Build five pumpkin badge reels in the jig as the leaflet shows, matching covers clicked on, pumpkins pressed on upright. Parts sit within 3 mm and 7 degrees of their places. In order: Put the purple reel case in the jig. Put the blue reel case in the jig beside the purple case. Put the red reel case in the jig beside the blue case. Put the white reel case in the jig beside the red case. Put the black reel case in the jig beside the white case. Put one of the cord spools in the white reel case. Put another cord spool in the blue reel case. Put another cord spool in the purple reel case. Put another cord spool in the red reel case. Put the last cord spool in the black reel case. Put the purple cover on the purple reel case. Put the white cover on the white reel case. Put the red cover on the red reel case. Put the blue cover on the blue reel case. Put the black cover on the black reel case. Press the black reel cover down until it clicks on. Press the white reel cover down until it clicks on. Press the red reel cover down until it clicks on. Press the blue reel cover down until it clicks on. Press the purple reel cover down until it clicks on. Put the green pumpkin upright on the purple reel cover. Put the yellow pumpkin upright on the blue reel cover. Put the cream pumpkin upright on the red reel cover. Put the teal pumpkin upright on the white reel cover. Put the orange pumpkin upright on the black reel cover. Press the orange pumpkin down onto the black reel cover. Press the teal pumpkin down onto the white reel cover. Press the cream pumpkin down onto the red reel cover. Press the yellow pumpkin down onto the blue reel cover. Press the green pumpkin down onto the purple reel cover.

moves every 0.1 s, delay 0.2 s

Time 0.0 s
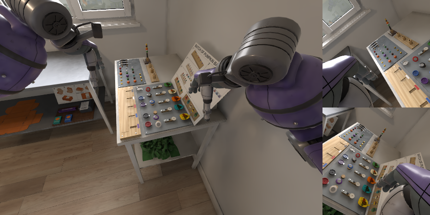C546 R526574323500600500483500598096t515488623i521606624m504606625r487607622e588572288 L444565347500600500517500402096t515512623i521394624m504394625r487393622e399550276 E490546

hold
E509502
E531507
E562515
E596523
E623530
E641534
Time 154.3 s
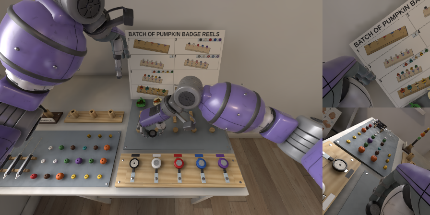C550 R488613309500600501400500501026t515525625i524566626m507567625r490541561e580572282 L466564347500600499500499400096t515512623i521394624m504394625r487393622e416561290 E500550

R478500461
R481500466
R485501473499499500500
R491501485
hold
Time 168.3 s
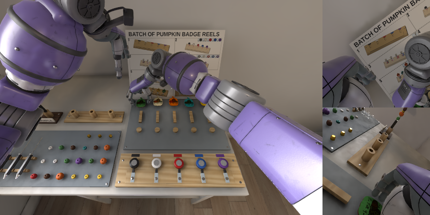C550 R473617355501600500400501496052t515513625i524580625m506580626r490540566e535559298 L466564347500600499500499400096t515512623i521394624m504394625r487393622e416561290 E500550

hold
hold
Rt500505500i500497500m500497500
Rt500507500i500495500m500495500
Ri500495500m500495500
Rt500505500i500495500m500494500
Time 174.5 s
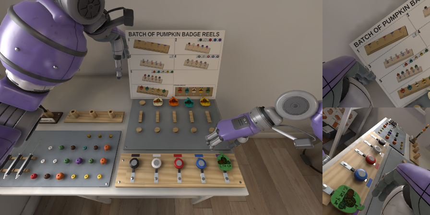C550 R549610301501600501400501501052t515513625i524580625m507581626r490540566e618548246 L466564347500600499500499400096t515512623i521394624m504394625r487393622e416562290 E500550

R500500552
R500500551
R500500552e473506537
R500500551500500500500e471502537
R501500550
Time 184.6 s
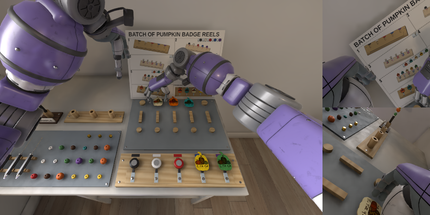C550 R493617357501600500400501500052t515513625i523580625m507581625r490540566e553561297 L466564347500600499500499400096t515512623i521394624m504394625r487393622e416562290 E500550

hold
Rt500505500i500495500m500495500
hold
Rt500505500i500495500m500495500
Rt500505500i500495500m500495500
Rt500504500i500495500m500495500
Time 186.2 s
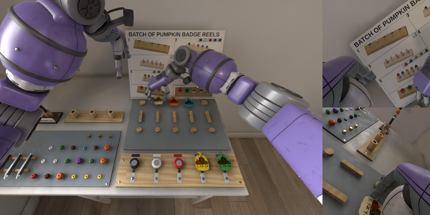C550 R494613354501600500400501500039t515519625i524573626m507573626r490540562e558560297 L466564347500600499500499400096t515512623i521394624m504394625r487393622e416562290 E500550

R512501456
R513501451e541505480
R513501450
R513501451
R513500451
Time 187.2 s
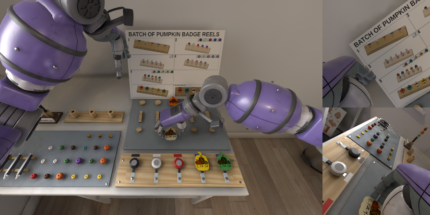C550 R506612308501600501400501500039t515519624i523573625m507573626r490541561e595564275 L466564347500600499500499400096t515512623i521394624m504394625r487393622e416562290 E500550

R510501463
R507501473
hold
R500500498
hold
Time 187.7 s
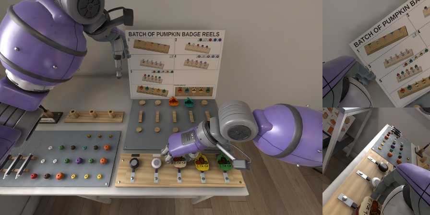C550 R512612286501600501400501500039t515519624i523573625m507573626r490541561e605562264 L466564347500600499500499400096t515512623i521394624m504394625r487393622e416562290 E500550

R500500500
R500502500501501500500
R499504499504503500500
R498505499504503500500
R499504499
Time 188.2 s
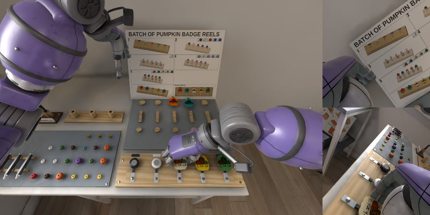C550 R512612286501600501400501501039t515519624i523573625m507573626r490541561e605562264 L466564347500600499500499400096t515512623i521394624m504394625r487393622e416561290 E500550

R499502500501500500500
R500501500
hold
hold
Rt501503500i500498500m500499500
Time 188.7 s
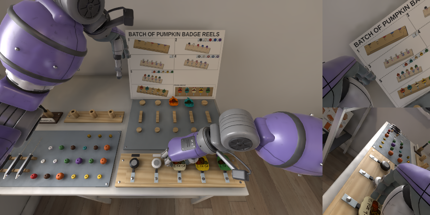C550 R511614286501600505400501503039t515519624i523573625m507573626r490541561e605564263 L466564347500600499500499400096t515512623i521394624m504394625r487393622e416561290 E500550

R500500500499500501500t500501500i500499500m500499500
Rt500499500i500501500m500501500
R500500500500500500500t500498500i500502500m500502500
R500499500t500498500i500503500m500503500
R500498500t500497500i500503500m500503500
R500496500t500496500i500506500m500506500r500499502
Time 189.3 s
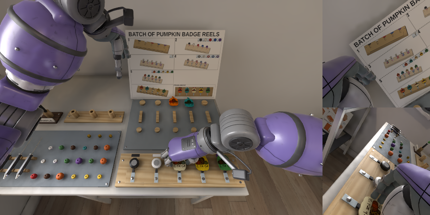C550 R511614286500600504400500503042t515517625i524574626m507574626r490541561e605564263 L466564347500600499500499400096t515512623i521394624m504394625r487393622e416561290 E500550

R500495500t500497500r500499504
R500493502i500503500r500499504
R501493505r500500503
R505496517
R509499531r500500501
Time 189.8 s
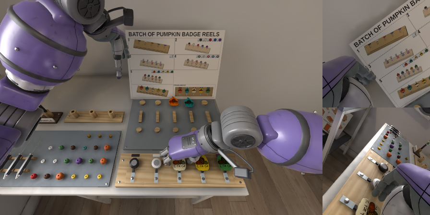C550 R511611286500600504400500503052t515513625i524580626m507581626r490540565e606563263 L466564347500600499500499400096t515512623i521394624m504394625r487393622e416562290 E500550

R511500543
R512500549499500500500
R513500550e491495515
R514500551499501500500e490496516
R514500550e487499516
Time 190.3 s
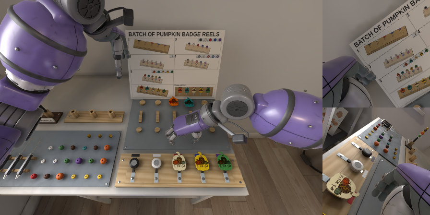C550 R516611305500600503400500503052t515513625i524580626m507581626r490540566e604561267 L466564347500600499500499400096t515512623i521394624m504394625r487393622e416562290 E500550

R513500549e484500518
R513500550500500500500e481499520
R513501550499500500500e478499522
R514500551e475498523
R513501550e472497524
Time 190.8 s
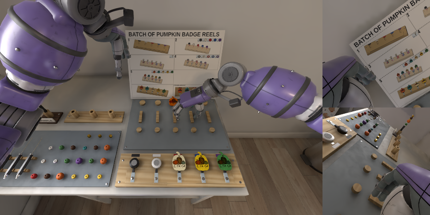C550 R524611332500600501400500503052t515513625i524580626m507581626r490540566e596560276 L466564347500600499500499400096t515512623i521394624m504394625r487393622e416562290 E500550

R511507542500501500500
R509512534
R506510520
hold
hold
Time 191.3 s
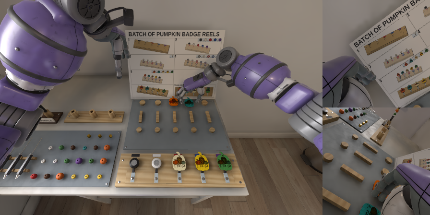C550 R529614354499600500400499504052t515513625i524580626m507581626r490540566e582559288 L466564347500600499500499400096t515512623i521394624m504394625r487393622e416561290 E500550

R501500500500500499500
hold
hold
R500505500
R500509500
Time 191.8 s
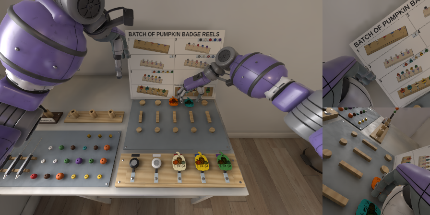C550 R530614354500600500400500504052t515513625i524580626m507581626r490540566e580559289 L466564347500600499500499400096t515512623i521394624m504394625r487393622e416561290 E500550

R500509500500500499500
R500507500
hold
hold
R500500500
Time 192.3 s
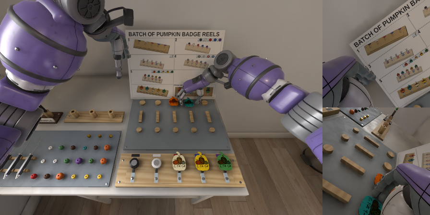C550 R530618354501600500400501504052t515513625i524580626m507581626r490540566e579560289 L466564347500600499500499400096t515512623i521394624m504394625r487393622e416561290 E500550

hold
Rt500503500i500497500m500496500
Rt500505500i500495500m500494500
Rt500505500i500495500
Rt500505500i500494500m500494500
Rt500504500i500494500m500494500
Rt500504500i500494500m500494500
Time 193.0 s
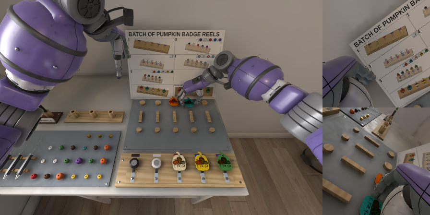C550 R530618354501600500400501504043t515517625i524575626m507575626r490540566e579561289 L466564347500600499500499400096t515512623i521394624m504394625r487393622e416562290 E500550

Rt500503499i500499499m500498499
Rt501507499i500499499r500500498
R500499500r500500497
R500493500i500496500m499496499
R499487499t500506499r500500497
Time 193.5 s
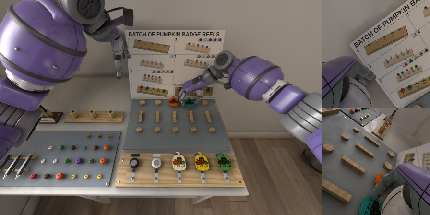C550 R530618354501600500400501504039t515518624i524573625m507572626r490540565e579561289 L466564347500600499500499400096t515512623i521394624m504394625r487393622e416562290 E500550

R497483493
R493483485
R488489476i499497499r500501498
R483496467e519501487
R478501459500499501500e520502485
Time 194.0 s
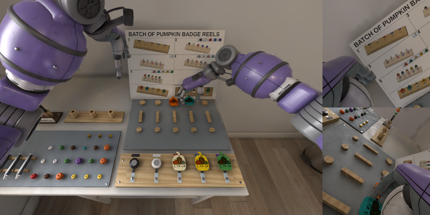C550 R528611350501600500400501504039t515518624i524572626m506572626r490540561e583559288 L466564347500600499500499400096t515512623i521394624m504394625r487393622e416562290 E500550

R475501455
R475501452
R475500453
R475500452499499500500
R475500453
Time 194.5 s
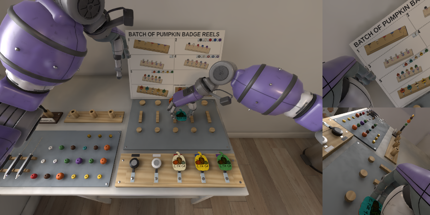C550 R515611327500600501400500503039t515518624i524572625m506572626r490541560e592560280 L466564347500600499500499400096t515512623i521394624m504394625r487393622e416562290 E500550

R475500453500499500500e502503496
R474500452
R475499453500499501500
R475501453499499501500
R479503460499499500500
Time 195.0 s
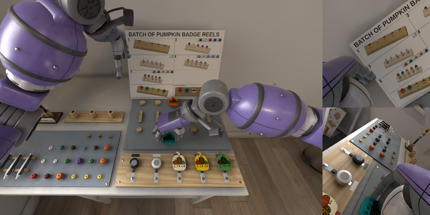C550 R502611302501600501400501502039t515518624i524572625m506572626r490541560e594563277 L466564347500600499500499400096t515512623i521394624m504394625r487393622e416562290 E500550

R482504467
R490503481
hold
R500500500
hold
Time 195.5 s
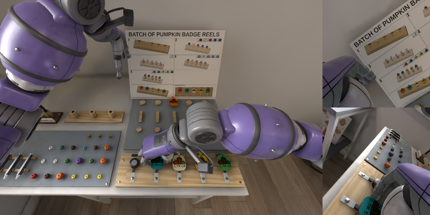C550 R493612286501600501400501501039t515518624i524572625m506572626r490541560e590569277 L466564347500600499500499400096t515512623i521394624m504394625r487393622e416562290 E500550

hold
R499501500501499499500
R498502500503498499500
R498504500
R499505500
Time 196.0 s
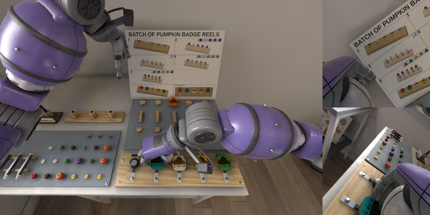C550 R493612286501600501400501500039t515518624i524572625m506572626r490541560e590569277 L466564347500600499500499400096t515512623i521394624m504394625r487393622e416562290 E500550

R499505500500500499500
R499503500
R500502500
hold
hold
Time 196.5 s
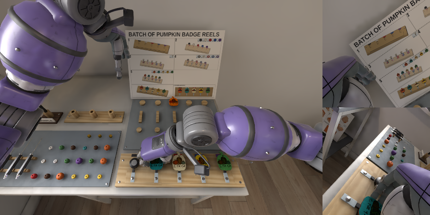C550 R492614286502600503400502499039t515518624i524572625m506572626r490541560e589570277 L466564347500600499500499400096t515512623i521394624m504394625r487393622e416562290 E500550

hold
Rt500503500i500498500m500499500
R500500500499500500500t500499500i500499500m500499500
R500499500i500501500m500501500
R500499500501500500500t500499500i500502500m500502500
R500499500t500498500i500503500m500503500
R500498499t500497500i500503500m500503500
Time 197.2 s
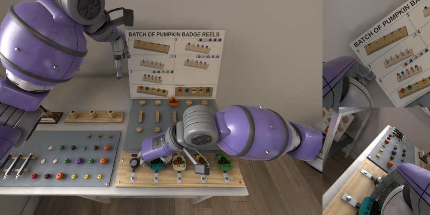C550 R492614286502600502400502499041t515516624i524573625m506572626r490541560e589570277 L466564347500600499500499400096t515512623i521394624m504394625r487393622e416562290 E500550

R500495500t500496500i500506500m500507500r500499502
R500493500t500498500r500499504
R500492501r500499505
R501492505r500500504
R505495518
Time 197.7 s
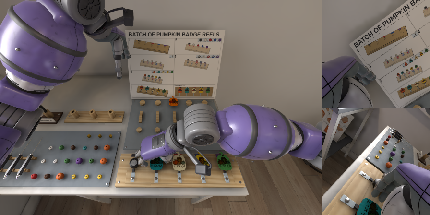C550 R493612286502600503400502499052t515513624i524580625m506580626r490540562e589570277 L466564347500600499500499400096t515512623i521394624m504394625r487393622e416562290 E500550

R509499532499500501500
R512501544r500500501e504487505
R513500549
R514500551500501500500
R514500551
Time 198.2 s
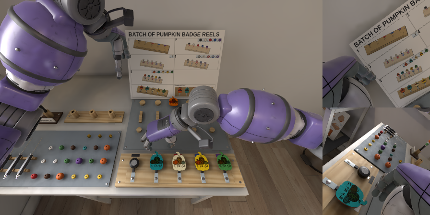C550 R496611301502600502400502499052t515513624i524580625m506581626r490540566e590565279 L466564347500600499500499400096t515512623i521394624m504394625r487393622e416562290 E500550

R514500551
R514499552500500501500
R514500551499500501500
R514500551
R513500550
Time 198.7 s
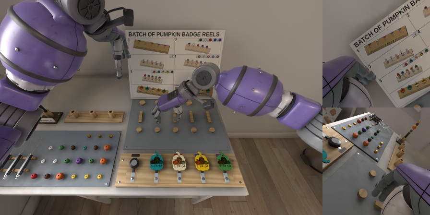C550 R504610328500600501400500500052t515513624i524580625m506581626r490540566e586562284 L466564347500600499500499400096t515512623i521394624m504394625r487393622e416562290 E500550

R513502549e474491518
R512507544500501500500
R510512535
R506510520
hold
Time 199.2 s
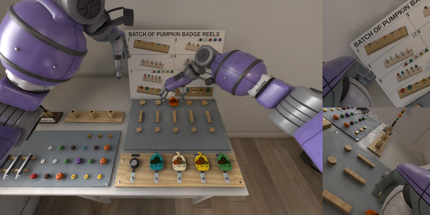C550 R511612353499600500400499500052t515513624i524580625m506581626r490540566e573559292 L466564347500600499500499400096t515512623i521394624m504394625r487393622e416561290 E500550

hold
hold
hold
hold
R500505500
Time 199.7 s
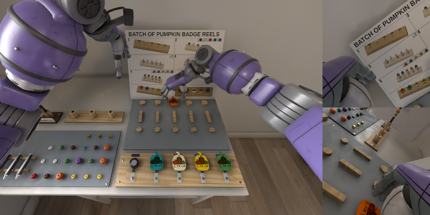C550 R512614356500600500400500500052t515513624i524580625m506581626r490540566e568559294 L466564347500600499500499400096t515512623i521394624m504394625r487393622e416561290 E500550

R500510501
R500511501
R500508500
R500504499500499500500
R500501500
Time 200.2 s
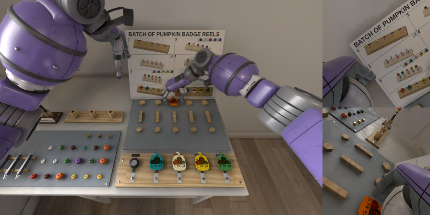C550 R512617356500600500400500500052t515513624i524580625m506581626r490540566e567560294 L466564347500600499500499400096t515512623i521394624m504394625r487393622e416561290 E500550

hold
hold
Rt500503500i500497500m500496499
Rt500505500i500495500m500494499
Ri500495500
Rt500505500i500495500m500495500
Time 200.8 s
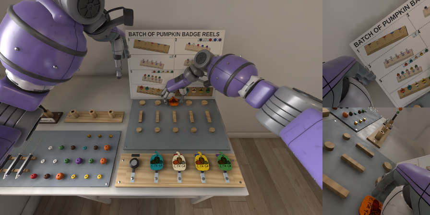C550 R512618356500600500400500500051t515513624i524580625m506580626r490540566e566561294 L466564347500600499500499400096t515512623i521394624m504394625r487393622e416561290 E500550

Rt500504500i500495500m500496500
Rt500504500i500495500m500496500
Rt500501500i500499500m501500500
Rt501506499i500498499m500499499r500500498
R500499500r500500497
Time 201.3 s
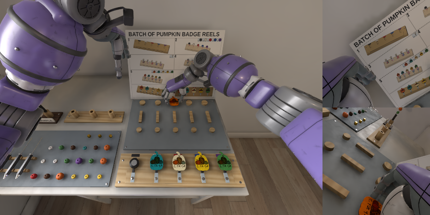C550 R512618356500600500400500500040t515518625i524573626m506573625r490540566e566561294 L466564347500600499500499400096t515512623i521394624m504394625r487393622e416561290 E500550

R500494500t501507499i500497500m500497500
R499487499i499496500r500500497
R496482493r500500497
R492482486t500505499m500497499
R488489476
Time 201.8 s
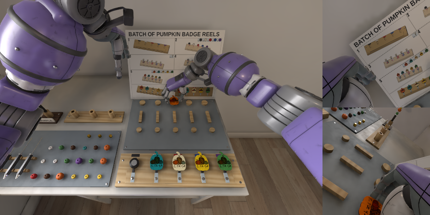C550 R512615356500600500400500500039t515519624i524573626m506573625r490540563e567560294 L466564347500600499500499400096t515512623i521394624m504394625r487393622e416561290 E500550

R483497466r500501499e519503491
R478501457499500500500e519504489
R475501453e516505490
R474501451
R474501450
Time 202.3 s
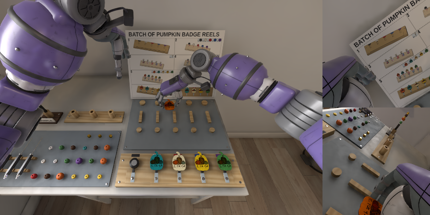C550 R504611342500600501400500500039t515519624i523573626m506572625r490541560e577560290 L466564347500600499500499400096t515512623i521394624m504394625r487393622e416562290 E500550

R475499452
R474500450
R474500452
R473500450e494507500
R474500450e490508501
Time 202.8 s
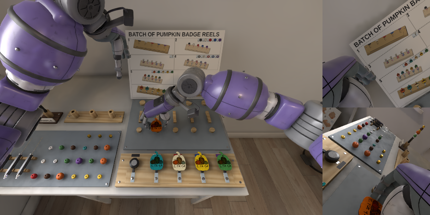C550 R491611316500600500400500500039t515519624i523573626m506572625r490541560e581564286 L466564347500600499500499400096t515512623i521394624m504394625r487393622e416562290 E500550

R475500452e486511501
R477502458e484513501
R482504467500501500500e486512500
R491503481
hold
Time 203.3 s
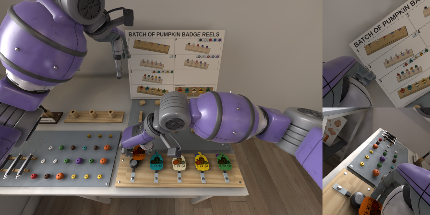C550 R477611291500600500400500500039t515519624i523573626m506572625r490541560e575569287 L466564347500600499500499400096t515512623i521394624m504394625r487393622e416562290 E500550

hold
hold
R499504500500501501500
R498507500501502501500
R498507500501502500500
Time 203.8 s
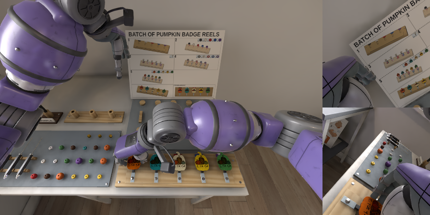C550 R475612286500600500400500501039t515519624i523573626m506572625r490541560e572571286 L466564347500600499500499400096t515512623i521394624m504394625r487393622e416562290 E500550

R499505500
hold
hold
hold
Rt501503500i500498500m500499500
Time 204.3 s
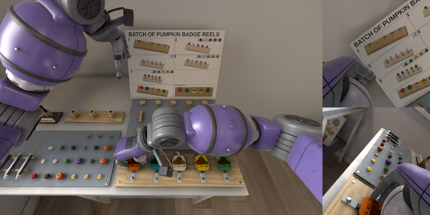C550 R474615286500600501400500503039t515519624i523573626m506572625r490541560e572573285 L466564347500600499500499400096t515512623i521394624m504394625r487393622e416562290 E500550

Rt500501500i500499500m500499500
Rt500499500i500501500m500501500
Rt500498500i500502500m500502500
R500499500t500498500i500503500m500503500
R500498500t500497500i500503500m500503500
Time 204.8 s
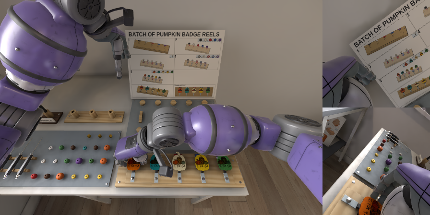C550 R474614286500600501400500503041t515517624i524573626m506573625r490541560e572573285 L466564347500600499500499400096t515512623i521394624m504394625r487393622e416562290 E500550

R500495500t500496500i500506500m500506500r500499502
R500493500t500497500r500499504
R500492500r500499505
R500492500
R500494501r500500502
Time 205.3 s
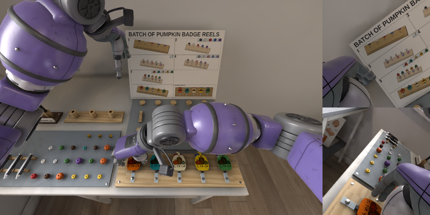C550 R474612286500600501400500503052t515513624i524580626m506580625r490540563e572572286 L466564347500600499500499400096t515512623i521394624m504394625r487393622e416562290 E500550

hold
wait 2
Rt500506500i500494500m500494500
Rt500512500i500488500m500489500
R500501499t500512500i500487500m500488500
Rt500511500i500486500m500488500
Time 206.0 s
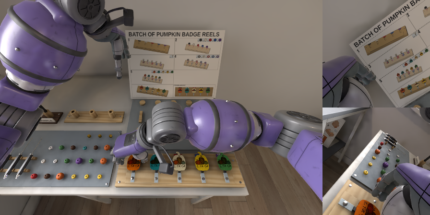C550 R474610286500600501400500503050t515514624i524579626m506579625r490540566e572571287 L466564347500600499500499400096t515512623i521394624m504394625r487393622e416562290 E500550

Rt500510500i500487500m500487500
R500500500500499500500t500510500i500492499m500492500
Rt500504500i500495499m500494500
Rt500504500
R501500500t500502499i500498500m500498499
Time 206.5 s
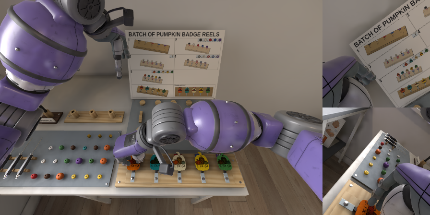C550 R474611286500600501400500502013t515531625i524559626m506560626r490540566e572571287 L466564347500600499500499400096t515512623i521394624m504394625r487393622e416562290 E500550

Rt501511496i499494498m500495497r500500499
R500501500499499500500t500502499i500499499m500498499r500500501
R500501500t501507498i499498499m500496499r500500499
Rt501510497i499496499m499495498r500500497
Rt502515495i499493498m499493497r500500497
